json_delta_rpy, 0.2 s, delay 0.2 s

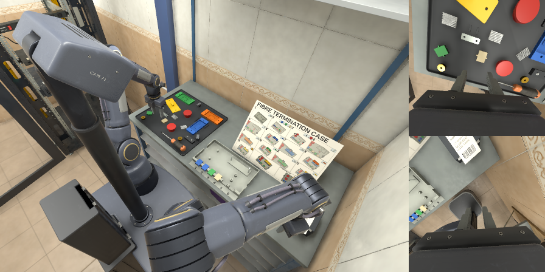R 241 -399 251, 0 0 -100, -50 -86 0, 26. L 377 418 92, 0 -1 -100, 24 -97 1, 46. Base. Camera -74 -364 902, 48 44 -76, 69 -72 2

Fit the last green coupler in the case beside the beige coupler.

{"left": {"position": {"x": 3.3, "y": 38.0, "z": -1.9}, "rotation": {"roll": -0.4, "pitch": 0.0, "yaw": 7.3}}}
